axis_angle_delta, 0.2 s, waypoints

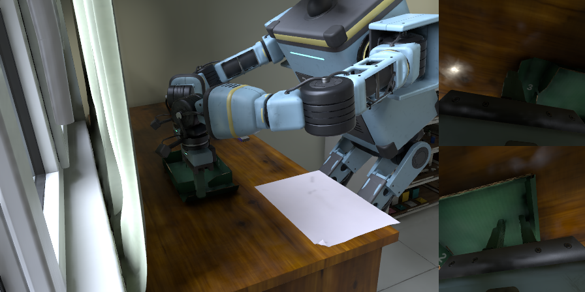R 540 -91 14, 1 0 -100, -3 -100 0, 29. L 580 157 41, 0 5 -100, -3 -100 -5, 0. Base. Camera 807 927 492, -32 -87 -38, -93 37 -6

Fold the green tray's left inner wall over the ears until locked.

right position: -0.1 0.0 -1.4; rotation: -0.03 0.99 0.11 0.4; gripper: 3.0
left position: 0.1 -0.9 -0.1; rotation: -0.96 0.02 -0.29 0.6
base: 0.0 0.0 0.0
